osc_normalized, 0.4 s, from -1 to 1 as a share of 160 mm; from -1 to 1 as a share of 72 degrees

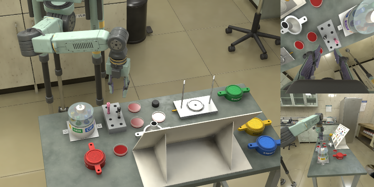R 641 297 154, -1 0 -100, -14 -99 1, 42. Camera 1940 405 1317, -74 -1 -67, -4 100 2

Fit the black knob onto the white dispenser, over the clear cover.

[-0.250, 0.455, -0.196, -0.001, 0.004, 0.125, 0.30]
